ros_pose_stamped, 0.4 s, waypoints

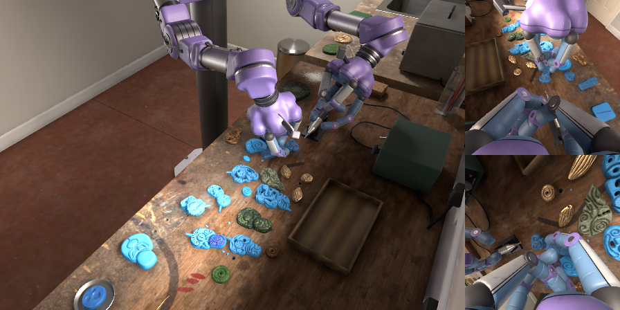R 750 -174 47, 5 40 -92, -79 -55 -28, 0, tips 0 37 115, 23 -2 180, -3 23 180, 20 0 137. L 759 -81 104, 2 -74 -67, -69 -50 53, 0, tips 0 -36 115, -20 0 136, 0 -30 179, -30 0 179. Camera 1265 -659 660, -62 38 -69, 52 85 0
right_pose: {position: {x: 0.7497, y: -0.1738, z: 0.0468}, orientation: {x: -0.878, y: 0.432, z: 0.069, w: 0.194}}
right_gripper: {position: 0.0000}
right_thumb: {thumb_x: 0.0000, thumb_y: 0.0369, thumb_z: 0.1148}
right_index: {index_x: 0.0230, index_y: -0.0020, index_z: 0.1797}
right_middle: {middle_x: -0.0033, middle_y: 0.0229, middle_z: 0.1796}
right_ring: {ring_x: 0.0203, ring_y: 0.0003, ring_z: 0.1367}
left_pose: {position: {x: 0.7594, y: -0.0814, z: 0.1041}, orientation: {x: 0.850, y: -0.335, z: 0.161, w: 0.373}}
left_gripper: {position: 0.0000}
left_thumb: {thumb_x: 0.0000, thumb_y: -0.0363, thumb_z: 0.1146}
left_index: {index_x: -0.0201, index_y: -0.0001, index_z: 0.1365}
left_middle: {middle_x: 0.0000, middle_y: -0.0297, middle_z: 0.1787}
left_ring: {ring_x: -0.0296, ring_y: 0.0000, ring_z: 0.1787}

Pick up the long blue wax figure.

right_pose: {position: {x: 0.7492, y: -0.1656, z: 0.0266}, orientation: {x: -0.882, y: 0.424, z: 0.071, w: 0.194}}
right_thumb: {thumb_x: 0.0000, thumb_y: 0.0340, thumb_z: 0.1212}
right_index: {index_x: 0.0143, index_y: 0.0035, index_z: 0.1755}
right_middle: {middle_x: 0.0018, middle_y: 0.0141, middle_z: 0.1760}
right_ring: {ring_x: 0.0251, ring_y: 0.0003, ring_z: 0.1269}
left_pose: {position: {x: 0.7595, y: -0.0815, z: 0.1041}, orientation: {x: 0.850, y: -0.335, z: 0.161, w: 0.374}}
left_thumb: {thumb_x: 0.0000, thumb_y: -0.0339, thumb_z: 0.1208}
left_index: {index_x: -0.0250, index_y: -0.0003, index_z: 0.1266}
left_middle: {middle_x: 0.0000, middle_y: -0.0293, middle_z: 0.1787}
left_ring: {ring_x: -0.0293, ring_y: 0.0000, ring_z: 0.1787}
